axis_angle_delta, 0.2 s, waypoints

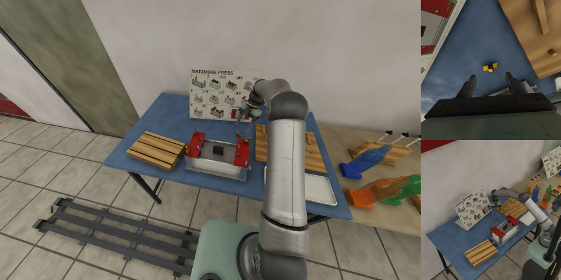R 618 109 887, -32 21 -92, -56 -83 0, 66. Base. Head 12 50. Camera 8 167 1449, 63 14 -76, 22 -98 0

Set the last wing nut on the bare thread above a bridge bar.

position: -0.7 0.5 -5.0; rotation: -0.32 -0.95 -0.06 0.8
base: 0.0 0.0 0.0
